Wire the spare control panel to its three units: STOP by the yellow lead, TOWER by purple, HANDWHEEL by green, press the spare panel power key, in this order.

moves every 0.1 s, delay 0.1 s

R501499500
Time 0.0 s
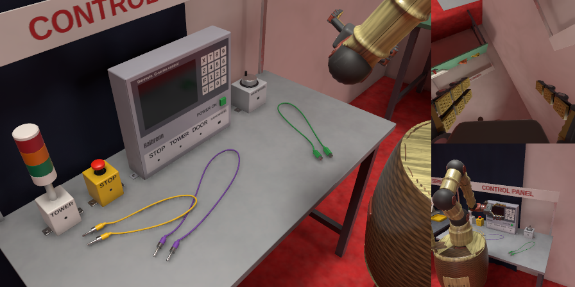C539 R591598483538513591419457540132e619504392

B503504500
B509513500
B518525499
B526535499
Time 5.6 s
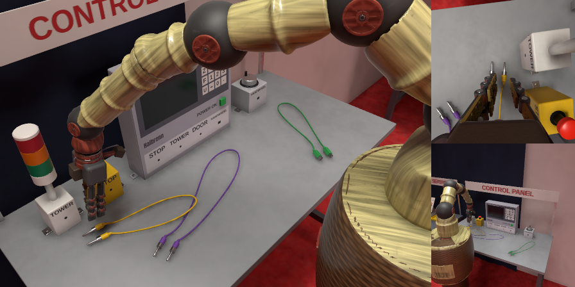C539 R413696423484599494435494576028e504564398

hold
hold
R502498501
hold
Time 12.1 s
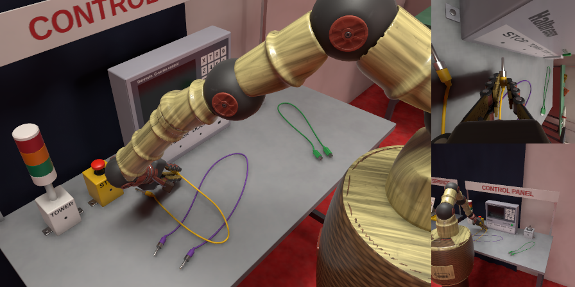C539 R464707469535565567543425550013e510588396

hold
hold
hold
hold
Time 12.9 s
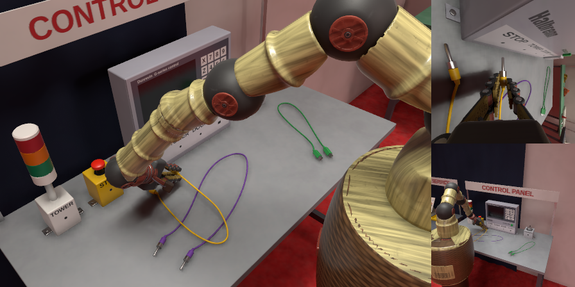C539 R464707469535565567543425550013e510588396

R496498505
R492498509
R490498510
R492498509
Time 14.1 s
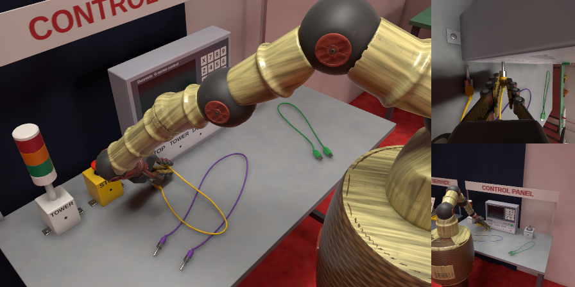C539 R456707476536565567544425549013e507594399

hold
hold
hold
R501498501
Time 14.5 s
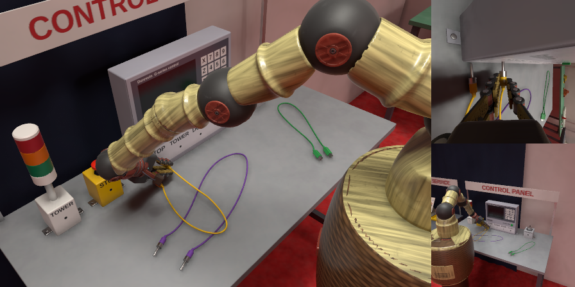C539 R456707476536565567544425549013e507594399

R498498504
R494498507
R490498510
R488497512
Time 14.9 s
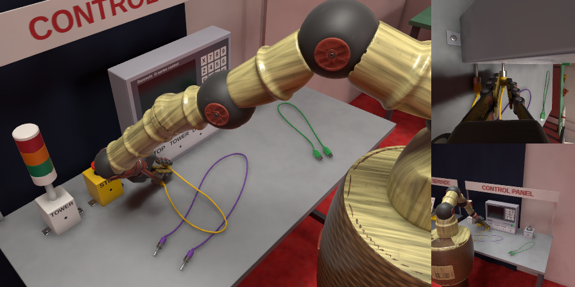C539 R456707477537565567543425549013e506596400

R488498513
R485498516
R485498516e494503506
hold
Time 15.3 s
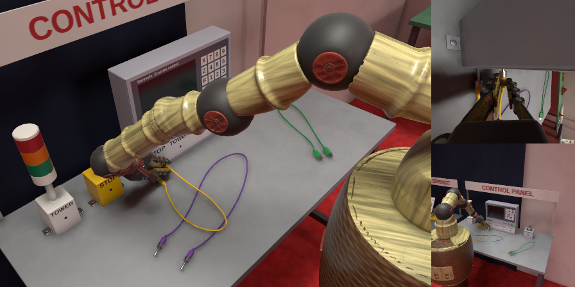C539 R454707478539565566543424549014e505600401

R491498510
hold
hold
R498497503
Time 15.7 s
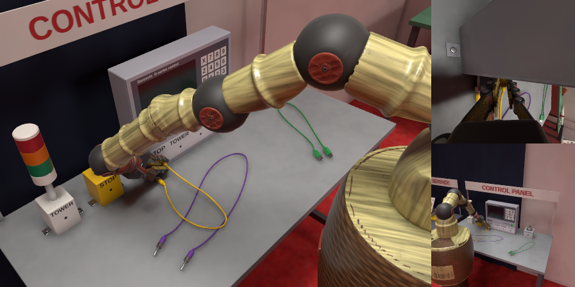C539 R452707480538564566544424549014e503599402

R502498500500498502514
R502498499
hold
hold
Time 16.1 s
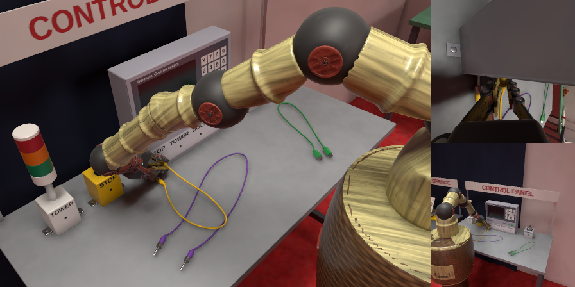C539 R452707480537565567544425549014e504597402

hold
hold
hold
hold
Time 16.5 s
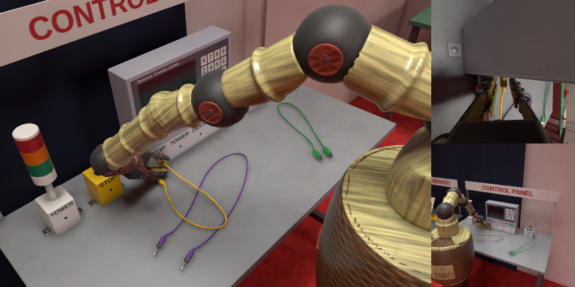C539 R452707480536565567544425549028e504596402

hold
R502498500
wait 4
R502497499
R502496499
hold
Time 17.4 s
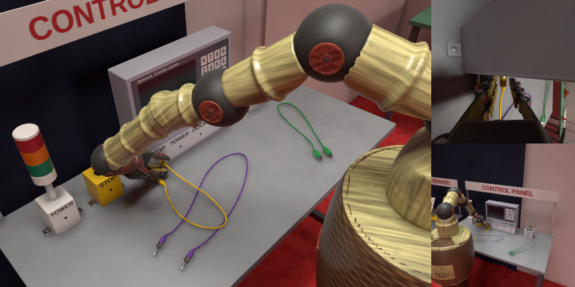C539 R453707480536565567544425549028e504596401

hold
hold
R501492492
R500487484499500501500
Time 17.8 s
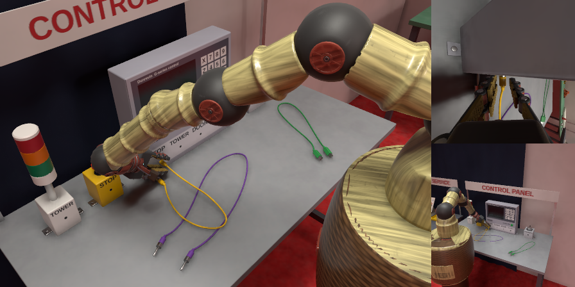C539 R453706480536565567544425549028e504595401

R502484479495500506500
R507486478491500511500
R511487481486501515500
R514492484482502517500
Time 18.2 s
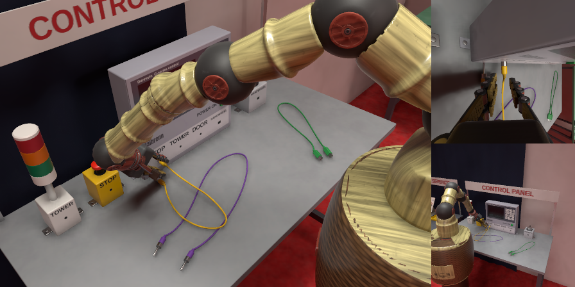C539 R454701470527574561552435556028e507581399

R511494489480502519500
R506495494479502520500
R499494500479502519500
R493494505480502517500
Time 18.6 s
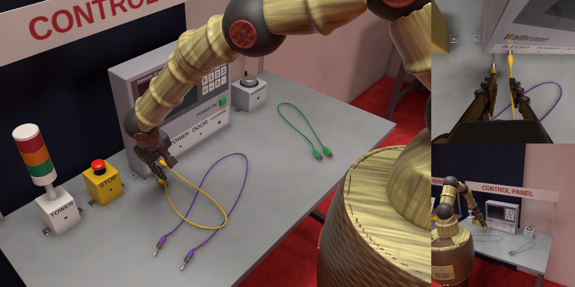C539 R457699465504593537567471568028e518561404

R491495508484502514500
R492496508488502511500
R495497505493501507500
R498497502497500503500
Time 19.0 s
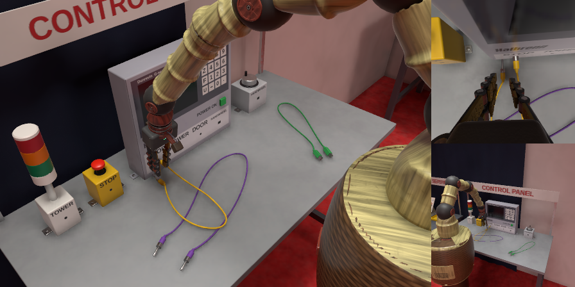C539 R454698468487597518572496570028e523554414

R501497499
hold
hold
hold
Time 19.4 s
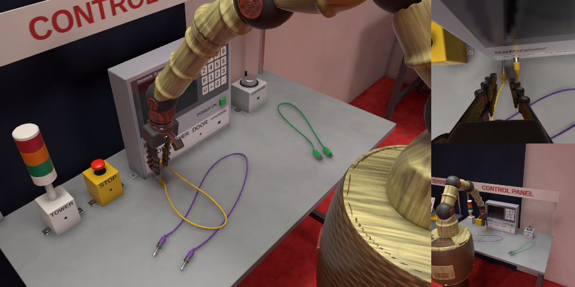C539 R453697469485598516572500570028e523554415

R501507500
R501517501
R502524500499500499500
R502524500
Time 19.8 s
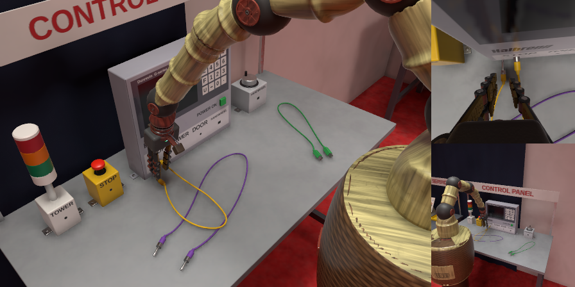C539 R453703469485598515572500569028e522557416

R502521500
R502517499
R501514499
R501512499
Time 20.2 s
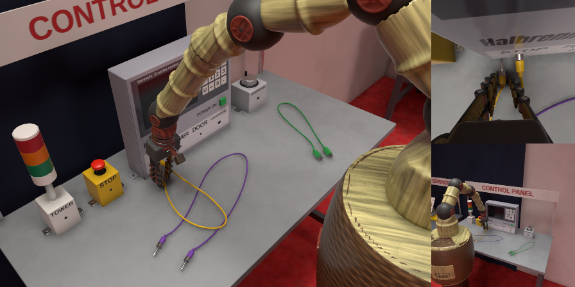C539 R454712470486598514572500569028e521565418

R501507499
hold
R501500499500500500472
hold
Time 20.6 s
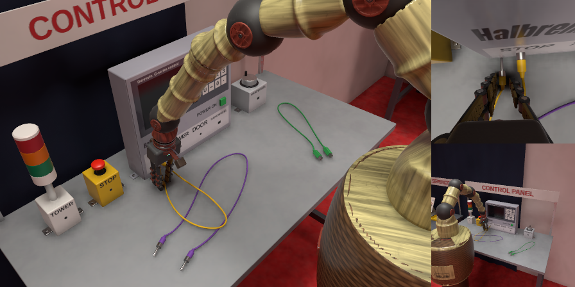C539 R454715469485598514572500570028e520568418

hold
hold
hold
hold
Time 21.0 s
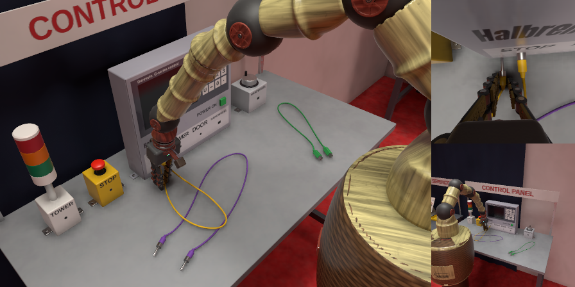C539 R453715469486598514572501570016e520568419

hold
hold
hold
hold
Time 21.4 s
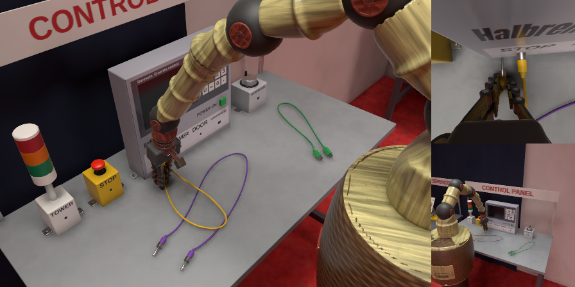C539 R453715469485598514572501570014e520568418

hold
hold
R504489494
R505478487500500500500
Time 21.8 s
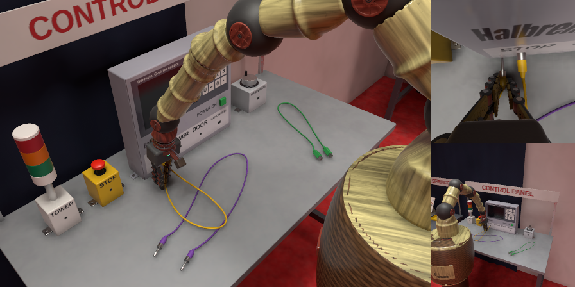C539 R454715469486598514572501569014e520568418

R502469479496500504500
R498469473490499509500e512479497
R493472473486499513500
R489476475483499515500
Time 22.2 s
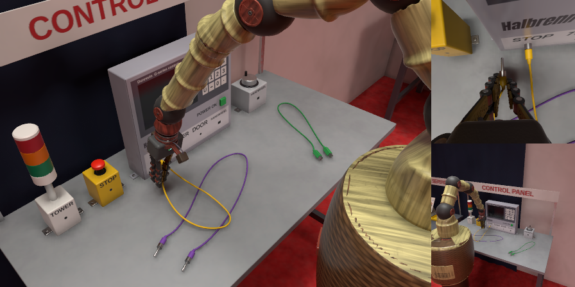C539 R453703460476597506571513569014e524557415

R486482474482499516500
R484488472481499518500
R483497469480499519500
R483504469480499520500
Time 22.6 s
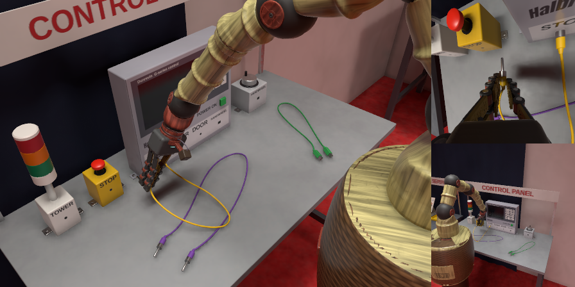C539 R448697450457589485565541564014e533558415

R481511475482499519500
R478515483484499517500
R478514495489499512500
R481510506495500507500
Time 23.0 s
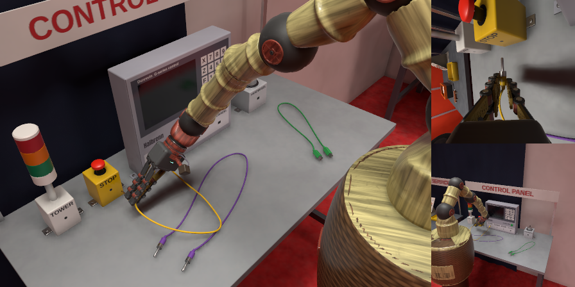C539 R438703439436567462548573549014e535577418

R488504508
hold
hold
R501497498e499508499
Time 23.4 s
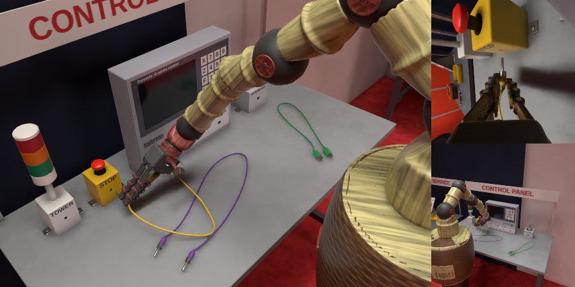C539 R433706442433563460545576547014e533585421

hold
hold
hold
hold
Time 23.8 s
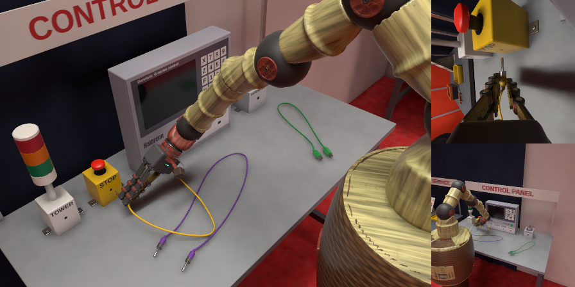C539 R433705442433563461545576547014e534586420

hold
R501498498
hold
hold
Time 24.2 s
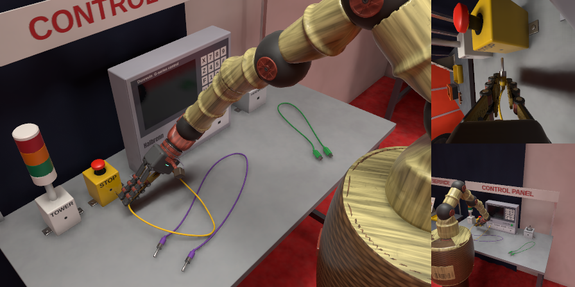C539 R433706442433563461545576547014e534586420

hold
hold
hold
hold
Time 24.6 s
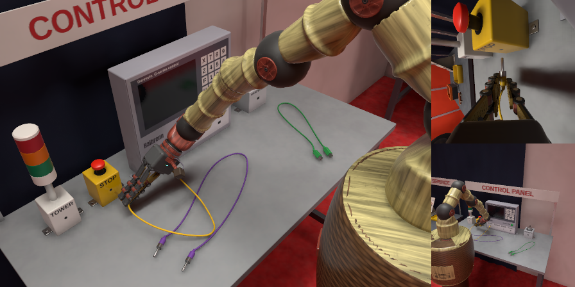C539 R433706442433563461545576547014e533586420

hold
hold
hold
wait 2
R494499501
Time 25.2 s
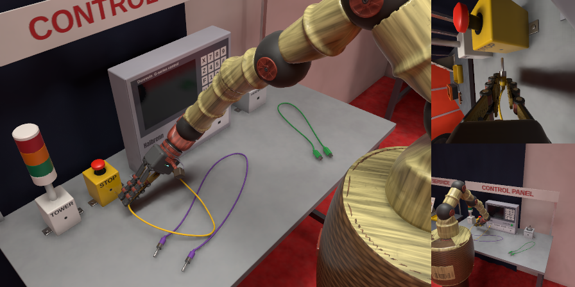C539 R433706442433563461545576547014e533586420

R488500504
R489500506
R493499505e489505507
R495498504
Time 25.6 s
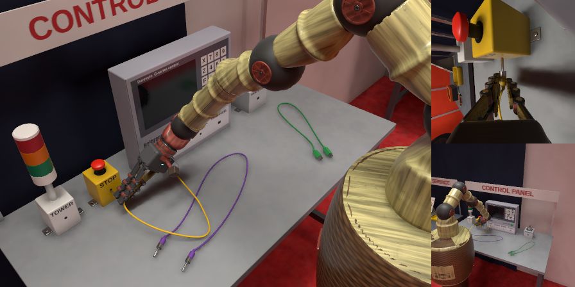C539 R429707444434563460545576547014e531589421

R494497505e491504506
R493497506501501501500
hold
hold
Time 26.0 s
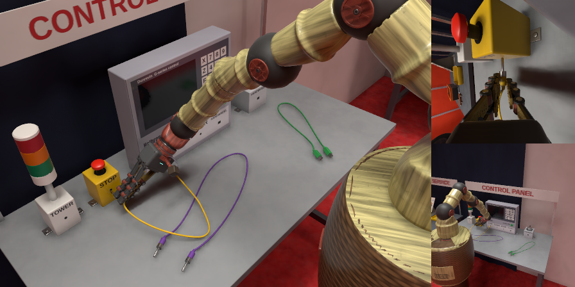C539 R429707444434563459544577547014e529588423

R499497500
R505497494
R511496490
R515496487
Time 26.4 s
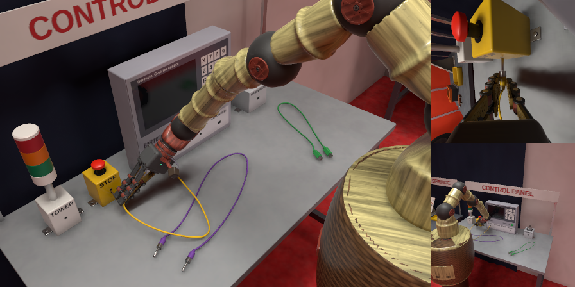C539 R429707443433563461544576547014e530587422

R511496491
hold
hold
hold
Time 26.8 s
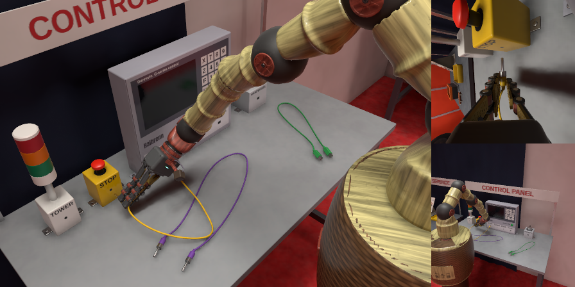C539 R433706440433563461544577547014e532584421

hold
hold
hold
hold
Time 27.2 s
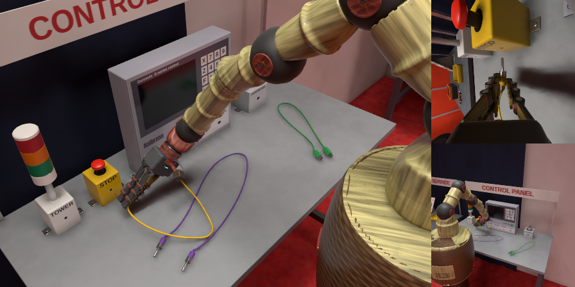C539 R433706440433563460544576547014e532584421

hold
hold
R496498504500499500500
R491497508
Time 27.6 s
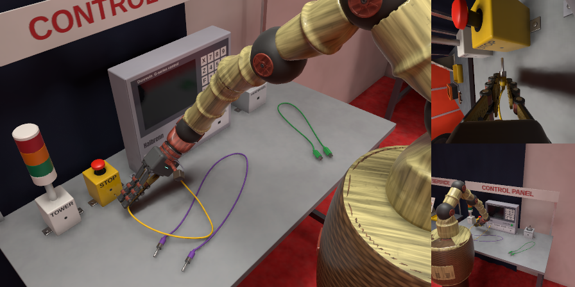C539 R433706440433563460544577547014e532584421

R491497509500499499500
R493497507
R494497505
R495498504
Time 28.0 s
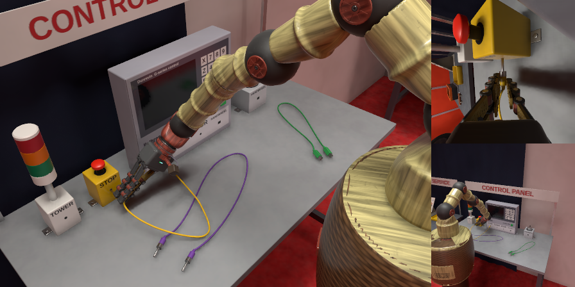C539 R429706444435563459544576547014e529587423

hold
R498499500500500501500
hold
R501498498
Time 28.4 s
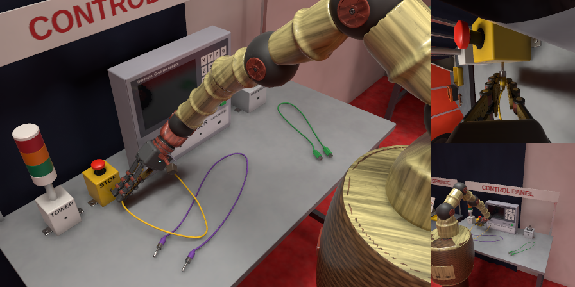C539 R427706446434563459543577547014e529588424

R500498499
R495498503
R490498508
R486497513
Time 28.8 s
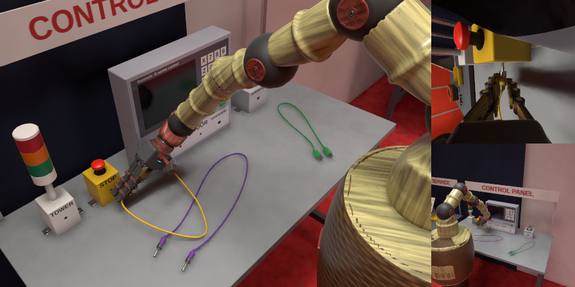C539 R427706446434563459544577547014e528589424

R484498514
R486498513
R488497510
hold
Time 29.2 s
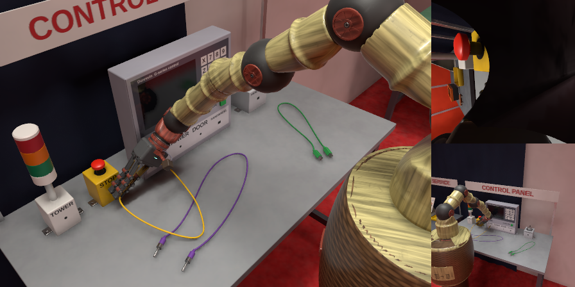C539 R424706449435563457543577547014e526593427

hold
hold
R498497501
R500498499
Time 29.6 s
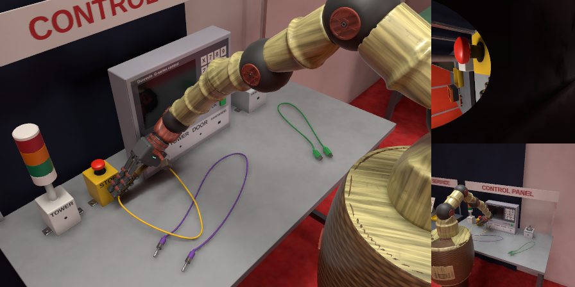C539 R423706450435563458543577547014e526593427

R497498502
R494498505
R493498506
hold
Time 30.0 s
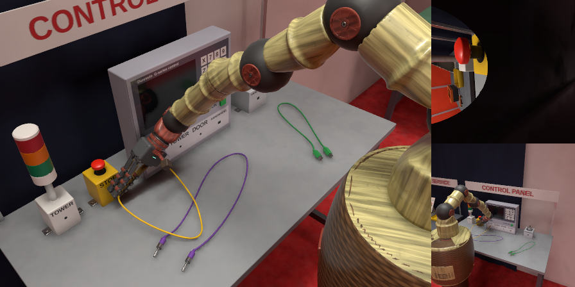C539 R423706450435563458543577547014e526593427

hold
R498498500
R502498497501502500513
R503498497
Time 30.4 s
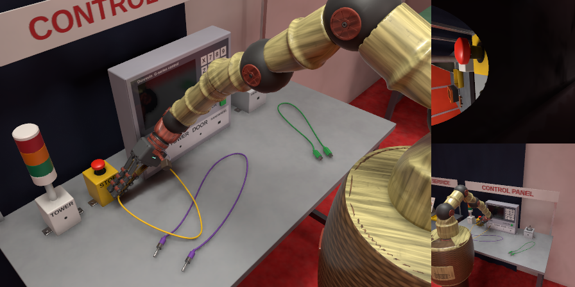C539 R423706450434563459543577547014e526593426

R503498497
hold
hold
hold
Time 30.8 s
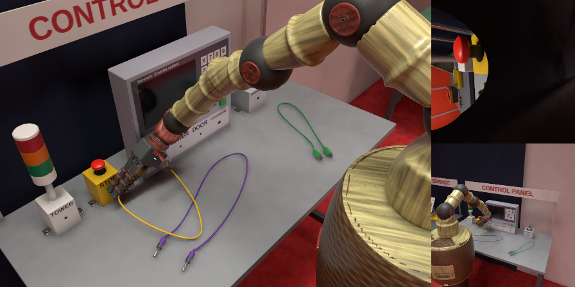C539 R423707450434563459544576547018e527591426

hold
hold
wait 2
R509491500
R519484501502498500500
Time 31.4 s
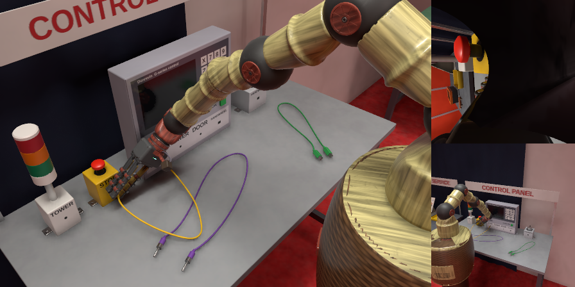C539 R423706449434563459544576547027e527591426

R526479496508493501500
R530479488513488502500
R529480480518483502500
R527483476520479501500
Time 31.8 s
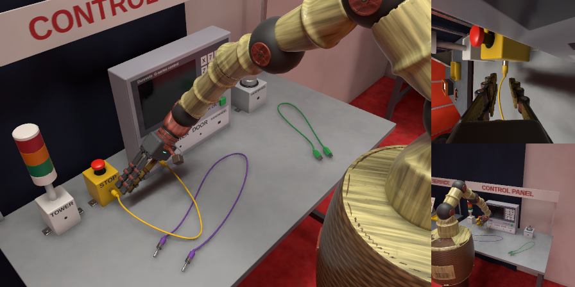C539 R434699448436566461538571559027e532579423

R526484475521477501500
R526485475520477501500
R526486475519476500500
R527489475518475500500
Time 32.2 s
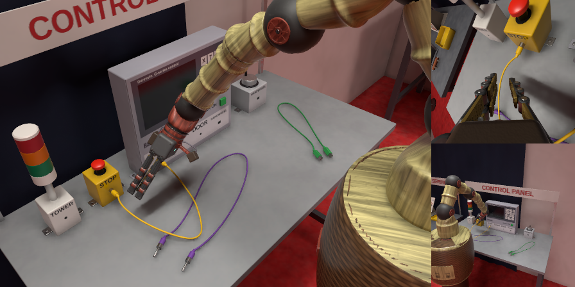C539 R444693439445576464517552584027e537564414

R527493475517474500500
R527496475516474499500
R527499476515473499500
R527503475514473499500
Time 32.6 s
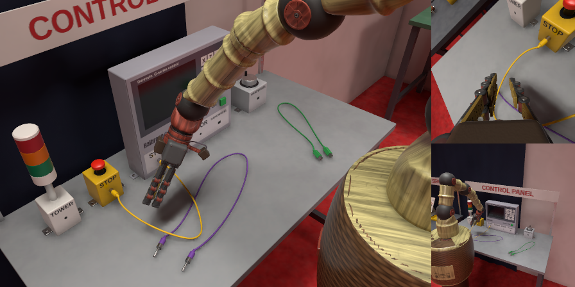C539 R455690428458585468483527595027e542554405

R528507475513473498500
R527510476513472498500
R527513476512471498500
R528514476510472497500
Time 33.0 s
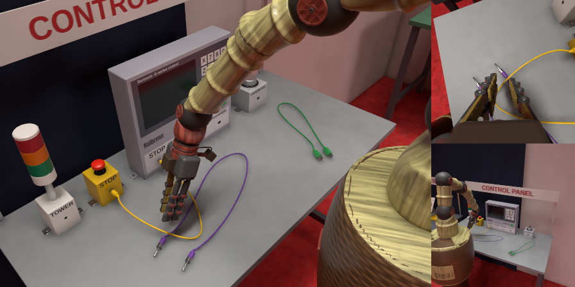C539 R466692418471592473447509584027e544550397

R526513476509473497500
R525512478507474497500
R520509483505480498500
R513506489504486498500
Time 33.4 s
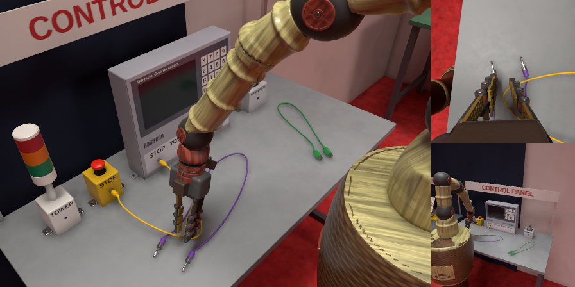C539 R478699406487597478414500551027e543549391

R507502495502492499500
R503500499
hold
hold
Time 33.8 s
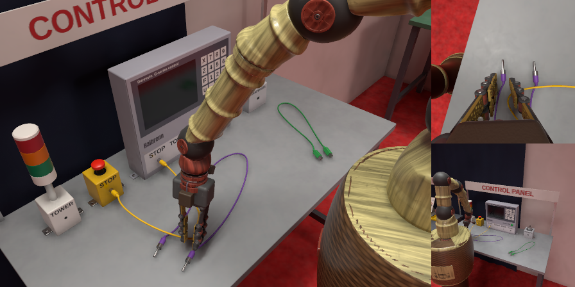C539 R482702403491598481408500539027e543549390

hold
hold
R501498501
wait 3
R500509500e488507506
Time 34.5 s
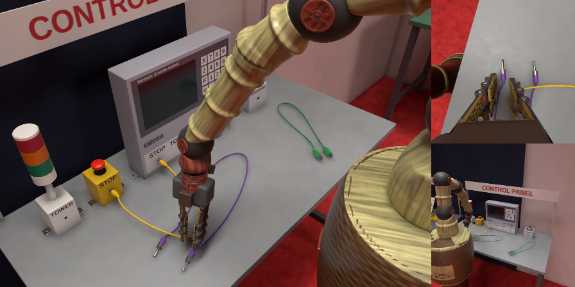C539 R482702403491598480408500540027e543549390

R499519499
R499524499
R499522500
R502519500
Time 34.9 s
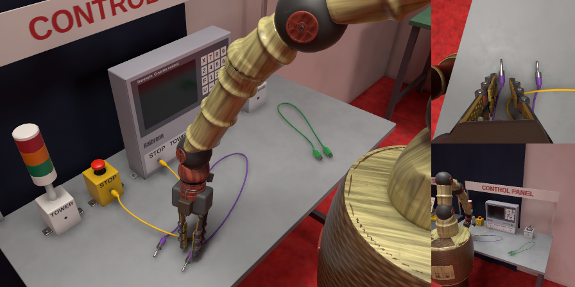C539 R480710403492598480408501539027e538554392

R503515500
R502508500
hold
R502503500500500500473
